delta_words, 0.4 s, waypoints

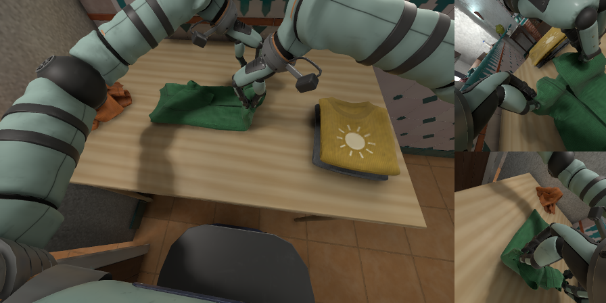R 36 311 270, 6 100 -2, -98 7 20, 0, tips 13 26 105, 18 39 104, 3 39 105. L 49 312 392, 10 99 -1, -99 11 6, 1, tips 13 -30 105, 19 -45 105, 6 -43 105. Base. Head 8 48. Camera 1203, -4 91 42, 100 4 0

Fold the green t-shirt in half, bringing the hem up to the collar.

R right 1 down 1 close 1t504534484i496480488m502489493 L right 1 down 1 close 1t504468483i497520489m499511493 B500500500
